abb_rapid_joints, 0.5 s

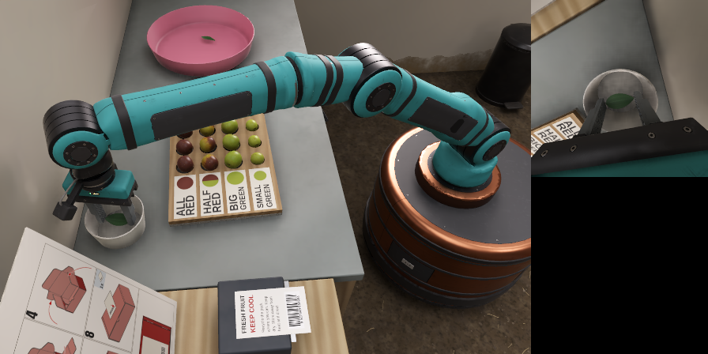R joints -25 49 38 0 93 121, 990 434 42, 0 -1 -100, 99 -10 0, 50. Camera 703 902 721, -1 -64 -77, -100 1 0
MoveAbsJ [-25.1,48.8,37.9,-0.2,93.2,121.1], vmax, fine, tool0;
g_MoveTo 49.8;

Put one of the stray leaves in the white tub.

MoveAbsJ [-25.0,48.2,41.0,-0.1,90.6,121.0], vmax, fine, tool0;
g_MoveTo 48.7;
